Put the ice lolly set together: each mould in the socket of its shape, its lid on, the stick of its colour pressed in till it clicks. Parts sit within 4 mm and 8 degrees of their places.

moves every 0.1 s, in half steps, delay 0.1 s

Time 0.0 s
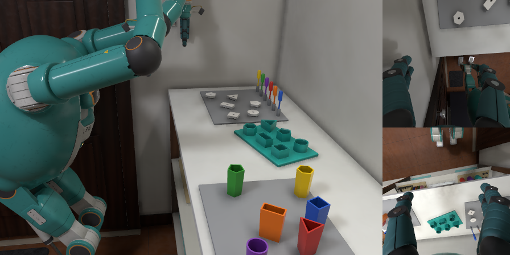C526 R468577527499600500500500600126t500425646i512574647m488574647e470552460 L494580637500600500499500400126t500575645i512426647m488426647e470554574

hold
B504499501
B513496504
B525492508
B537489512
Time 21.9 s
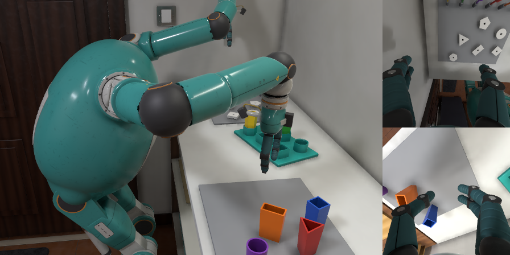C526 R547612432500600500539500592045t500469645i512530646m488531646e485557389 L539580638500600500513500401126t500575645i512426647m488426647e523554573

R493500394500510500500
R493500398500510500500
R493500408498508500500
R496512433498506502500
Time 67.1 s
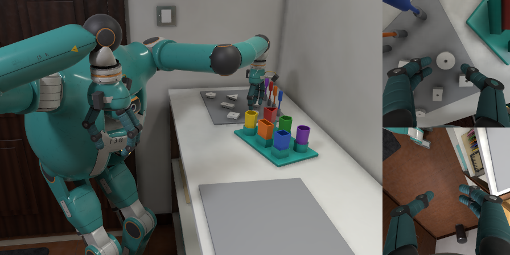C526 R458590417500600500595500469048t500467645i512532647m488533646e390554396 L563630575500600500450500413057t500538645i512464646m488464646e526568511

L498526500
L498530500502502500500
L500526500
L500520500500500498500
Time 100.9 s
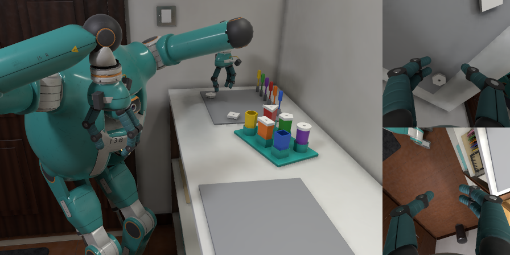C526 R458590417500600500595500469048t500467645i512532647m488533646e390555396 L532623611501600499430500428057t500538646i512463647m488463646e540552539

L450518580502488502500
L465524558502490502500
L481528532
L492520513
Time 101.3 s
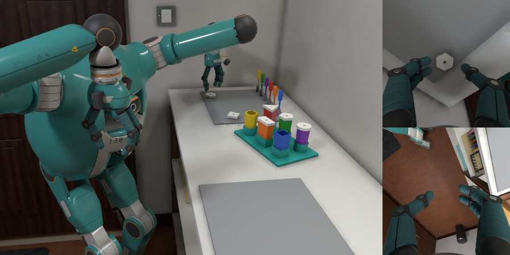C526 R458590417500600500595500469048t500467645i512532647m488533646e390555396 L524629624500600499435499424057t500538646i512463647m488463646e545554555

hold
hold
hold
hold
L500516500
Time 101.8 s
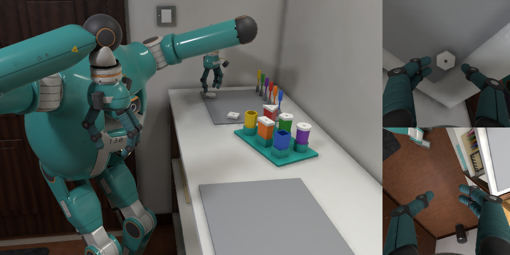C526 R458590417500600500595500469048t500467645i512532647m488533646e391555396 L523629625500600500435500424057t500538646i512463647m488463646e545554555

L500530500
L500530500
L500526500
L500522500
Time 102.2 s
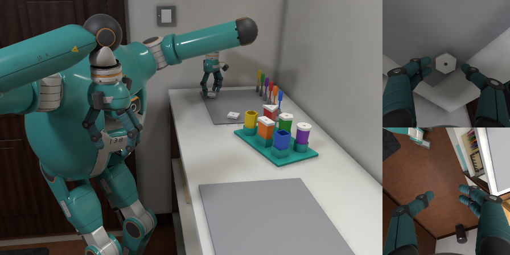C526 R458590417500600500595500469048t500467645i512532647m488533646e391555396 L523635625500600500435500424057t500538646i512463647m488463646e546556557

L500516500
L500508500500500498500
hold
hold
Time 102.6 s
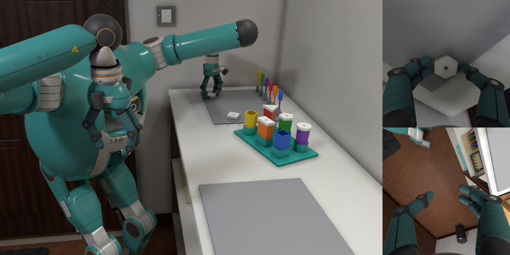C526 R458590417500600500595500469048t500467645i512532647m488533646e391555396 L523638625500600500435500424057t500538646i512463647m488463646e546557557

Lt500496500i500504500m500504500
Lt500495500i500505500m500505500
Lt500495500i500505500
Lt500495500i500505500m500505500
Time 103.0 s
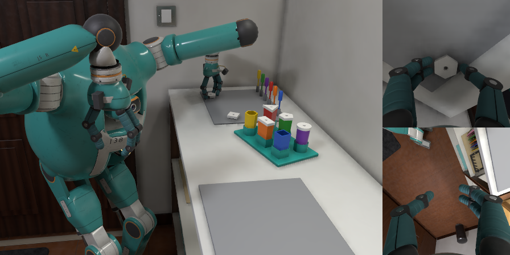C526 R458590417500600500595500469048t500467645i512532647m488533646e391555396 L523638625500600500435500424049t500534646i512467647m488467646e546557557

Lt500495500i500505500m500505500
Lt500495500i500506500m500505500
Lt500495500i500506500m500505500
Lt500499500i500501500m500500501
Lt500495499i500504499m500503500
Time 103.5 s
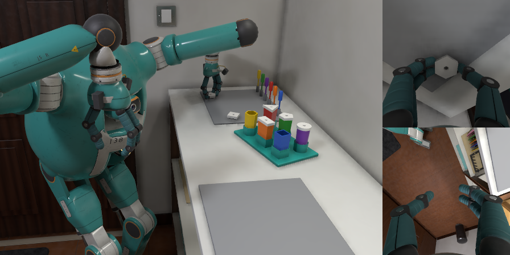C526 R458590417500600500595500469048t500467645i512532647m488533646e391555396 L523638625500600500435500424040t500529646i512472647m488472647e546557557

Lt500490497i500507498m500507498
L500496498t500487496i500510497m500509497
L504478488500498500500
L510460473500494500500t500487497i500511498m500510498
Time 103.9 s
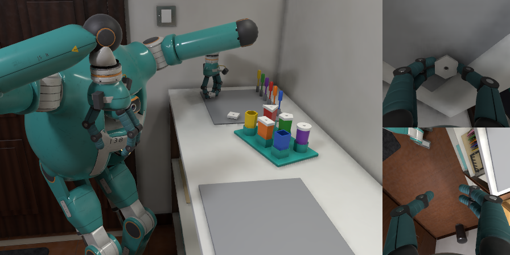C526 R458590417500600500595500469048t500467645i512532647m488533646e391555396 L524636624500600500436500423038t500528645i512473647m488472646e545556556

L518458444500488500500
L527466415500484502500
L530472403500482502500
L533474402500480500500e446494389
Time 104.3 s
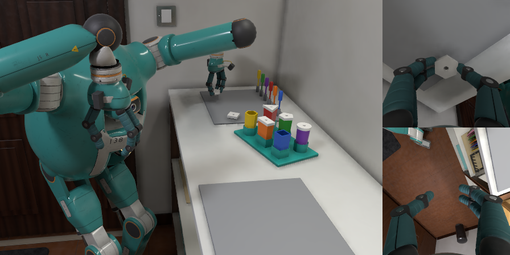C526 R458590417499600500595500469048t500467645i512532647m488533646e391555396 L529628607500600500444500417038t500528646i512473647m488473647e539554535

L532474404500480500500
L530474403498482500500
L533472402498482500500
L533472402500480500500
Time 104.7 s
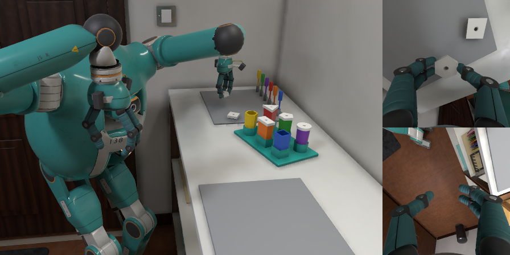C526 R458590417499600500595500469048t500467645i512532647m488533646e391555396 L536622586500600500457500410038t500528646i512473647m488473647e524555513

L532474404500480500500
L533474402498480502500
L532472404498480500500e430506453
L533472402498480500500
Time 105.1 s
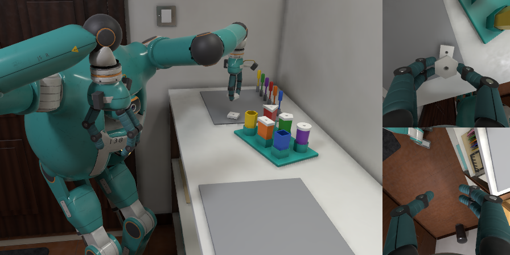C526 R458590417500600500595500469048t500467645i512532647m488533646e391555396 L543616564500600501471501404038t500528646i512473647m488473647e507558499

L532474404498482500500
L532474406500482500500
L532474406500482500500
L529478413498482500500
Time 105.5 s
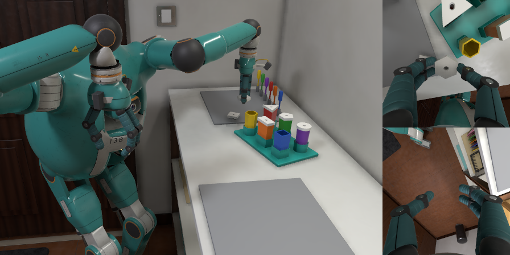C526 R458590417499600500595500469048t500467645i512532647m488533646e391555396 L550611543499600501484501401038t500528646i512473647m488473647e496561493

L522496436498486500500e479506491
L514512462498492500500
L507512483
hold
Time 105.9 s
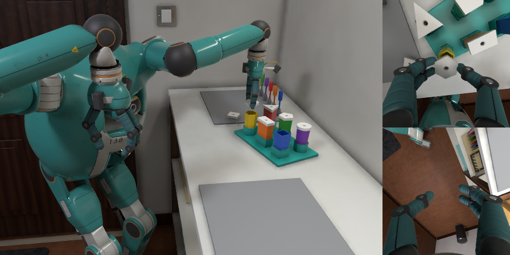C526 R458590417500600500595500469048t500467645i512532647m488533646e391555396 L553611533499600500491500400038t500528646i512473647m488473647e493563491

hold
hold
hold
L500512502500498498500
L499524504501496496500
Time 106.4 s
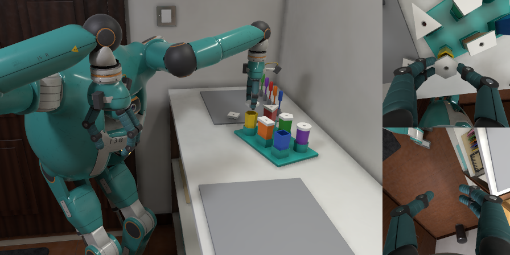C526 R458590417500600500595500469048t500467645i512532647m488533646e391555396 L553612533500600500491500400038t500528646i512473647m488473647e493564491

L500530502501498496500
L500530500
L500526500
L500520500
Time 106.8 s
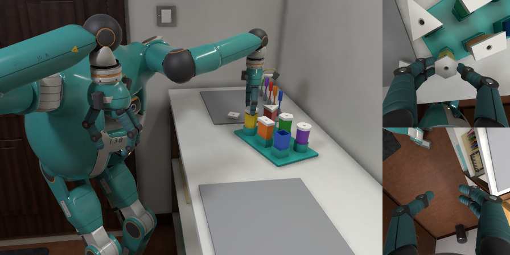C526 R458590417500600500595500469048t500467645i512532647m488533646e391555396 L553618534502600500492500400038t500528646i512473647m488473647e492568490

L500510500
L500504500
L500504500500498500500
hold
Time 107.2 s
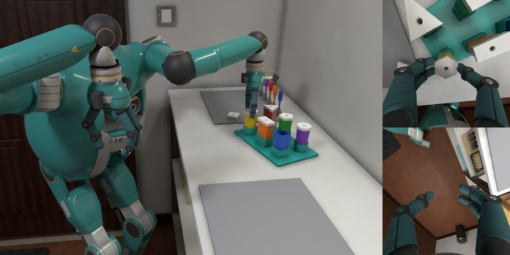C526 R458590417500600500595500469048t500467645i512532647m488533646e391555396 L553619534502600500493500400038t500528646i512473647m488473646e492568490

L500504500500500500500
Lt500491498i500508498m500507499
Lt500497499i500503499m500502499
L500502500t500501500i500499500m500499500
Lt500502500i500498500m500498500
L500500500t500503500i500497500m500497500
L500498500t500504500i500496500m500496500
L500492500t500506500i500493500m500494500
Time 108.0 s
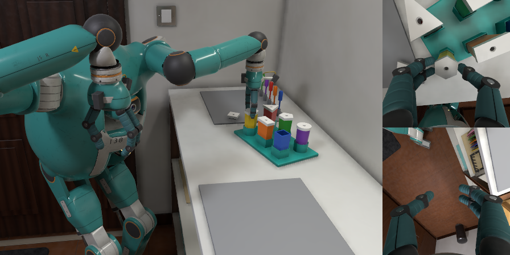C526 R458590417500600500595500469048t500467645i512532647m488533646e391555396 L553619534502600500493500400044t500531646i512470647m488470646e492568490

L500466502500502500500i500495500
L497446510500504500500e501460506
L488464541500512500500
L479494574500520502500
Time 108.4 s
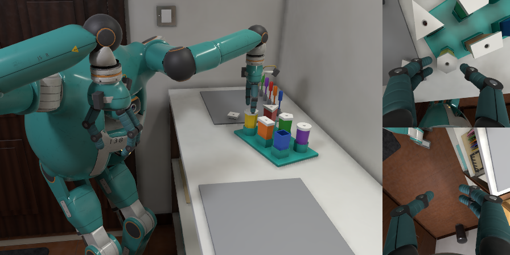C526 R458590417500600500595500469048t500467645i512532647m488533646e391555396 L553612535503600500490500401054t500536646i512465647m488465646e493562491

L475512589500524502500
L472518591500526502500
L473524589502524502500
L473532585502524502500e552492528
